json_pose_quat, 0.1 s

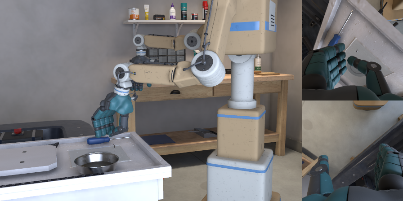R 660 -242 188, 0 0 -100, 0 100 0, 156, tips 0 -96 181, 43 93 184, 14 93 184, -14 93 184, -43 93 184. L 437 408 68, 30 -4 -95, -95 9 -30, 5, tips 0 -3 171, 43 -34 183, 14 -34 183, -14 -34 183, -43 -34 183. Camera -326 1503 415, 46 -87 -16, -89 -47 -2
{"right": {"position": [0.660, -0.242, 0.188], "rotation": [0.002, 0.000, -1.000, 0.001], "gripper": 0.156, "thumb": [0.000, -0.096, 0.181], "index": [0.043, 0.093, 0.184], "middle": [0.014, 0.093, 0.184], "ring": [-0.014, 0.093, 0.184], "little": [-0.043, 0.093, 0.184]}, "left": {"position": [0.437, 0.408, 0.068], "rotation": [0.101, -0.663, 0.733, -0.116], "gripper": 0.005, "thumb": [0.000, -0.003, 0.171], "index": [0.043, -0.034, 0.183], "middle": [0.014, -0.034, 0.183], "ring": [-0.014, -0.034, 0.183], "little": [-0.043, -0.034, 0.183]}}

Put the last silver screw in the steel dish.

{"right": {"position": [0.659, -0.242, 0.188], "rotation": [0.002, 0.000, -1.000, 0.002]}, "left": {"position": [0.421, 0.410, 0.043], "rotation": [0.142, -0.616, 0.755, -0.175], "gripper": 0.004}}
